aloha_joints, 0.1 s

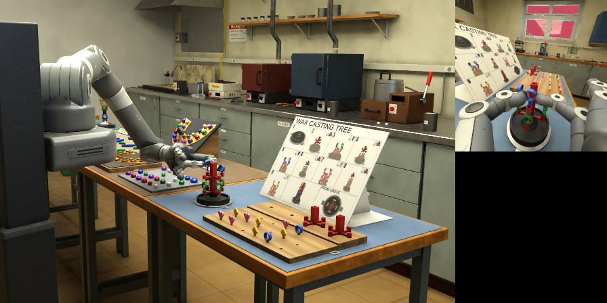R joints -51 78 -29 82 -71 101 -160, 574 25 109, 4 -100 -4, -100 -4 6, 16, tips 0 -21 158, 30 110 168, 0 18 160, -30 113 166. Torso joints 831. Base. Camera -616 -1223 480, 71 68 -19, 70 -72 1
[-0.897, 1.364, -0.505, 1.423, -1.233, 1.767, -2.787, 0.10, 0.000, -0.021, 0.158, 0.030, 0.110, 0.168, 0.000, 0.018, 0.160, -0.030, 0.113, 0.166, 0.831, 0.000, 0.000, 0.000]

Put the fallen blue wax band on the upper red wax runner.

[-0.896, 1.368, -0.504, 1.418, -1.232, 1.772, -2.791, 0.08, 0.000, -0.020, 0.157, 0.030, 0.111, 0.168, 0.000, 0.017, 0.159, -0.030, 0.117, 0.164, 0.831, 0.000, 0.000, 0.000]
